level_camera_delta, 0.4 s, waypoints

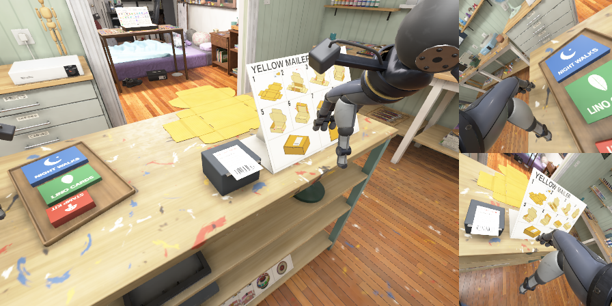R 188 227 336, 0 100 0, 0 0 100, 96, tips 15 -12 123, 21 106 124, 4 106 125, -13 107 122, -28 104 102. L -523 371 316, 0 100 0, 79 0 -62, 96, tips 15 12 123, 21 -106 124, 4 -106 125, -13 -107 122, -28 -104 102. Base. Head 0 37. Camera 418, 0 60 80, 100 0 0

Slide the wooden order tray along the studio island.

R500500500 L509529511500500500500
